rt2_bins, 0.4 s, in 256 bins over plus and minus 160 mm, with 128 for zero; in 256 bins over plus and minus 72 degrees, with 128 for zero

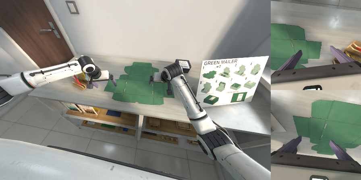R 628 -70 862, 56 4 -83, -7 100 0, 128. L 560 314 835, 38 3 -92, -24 97 -7, 128. Base. Head 11 49. Camera 147 15 1314, 64 13 -75, 19 -98 0

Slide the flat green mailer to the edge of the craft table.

0 128 128 128 128 128 128 0 155 81 142 136 115 116 0 128 128 128 128 128
